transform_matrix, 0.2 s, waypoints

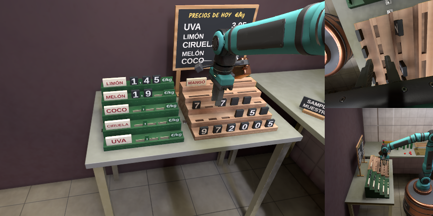R 543 243 98, 0 1 -100, 90 43 0, 26. Camera -169 280 526, 80 20 -57, 25 -97 2
matrix: -0.426 0.905 -0.002 0.543 0.905 0.426 0.009 0.243 0.009 0.003 -1.000 0.098; gripper: 0.026

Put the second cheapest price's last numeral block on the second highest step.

matrix: -0.425 0.905 0.002 0.547 0.905 0.425 0.001 0.179 0.000 0.002 -1.000 0.075
